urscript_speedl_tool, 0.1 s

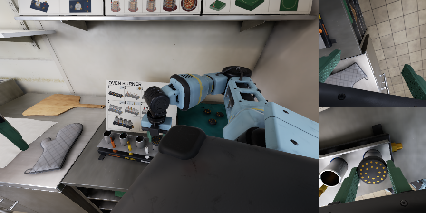R -11 414 322, 0 100 0, 98 0 -20, 49. L -314 198 95, 0 100 0, -57 0 -82, 110. Base. Head -55 36. Camera 537, 0 59 81, 100 0 0

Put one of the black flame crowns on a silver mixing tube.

speedl(in_tool([0.000, 0.000, 0.000, 0.00, 0.00, 0.00]), a=5) # right
rq_move(117) # right
speedl(in_tool([0.000, 0.000, 0.000, 0.00, 0.00, 0.00]), a=5) # left
rq_move(0) # left
set_base([0.000, 0.000, 0.00])
set_head([0.00, 0.00])
